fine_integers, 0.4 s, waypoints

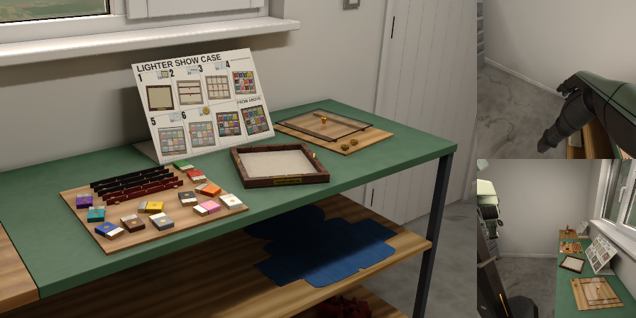R 527 483 326, 0 0 -100, 100 0 0, 115, tips 19 -13 148, 27 125 149, 5 126 150, -16 126 145. Base. Camera 1034 644 629, -34 -85 -40, -93 37 1
52666,48291,32578,22202,22209,-3,11520,1938,-1283,14754,2732,12512,14912,514,12571,14987,-1624,12614,14545,0,0,0

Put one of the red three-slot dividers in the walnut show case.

52765,48234,32550,22215,22218,-2,11520,1933,-1277,14756,2733,12508,14913,511,12569,14988,-1627,12610,14546,11146,-901,-1657
